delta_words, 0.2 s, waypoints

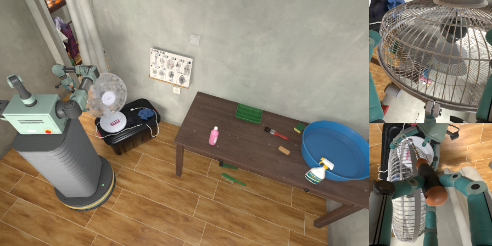R -919 1356 1410, 5 99 15, -47 -11 87, 26, tips 0 -19 145, 19 12 146, -18 11 146. L -863 1590 1428, 86 22 45, -24 -62 75, 142, tips 0 89 142, 72 -42 144, -79 -47 140. Base. Camera 1614, 3 79 62, 100 -4 0

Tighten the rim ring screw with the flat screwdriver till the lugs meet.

R right 3 up 1 away 2 tipnear 6 ccw 29 tipleft 6 close 15t503520489i456485466m542484466 L away 1 tipaway 0t500497501m507506504 B500500500
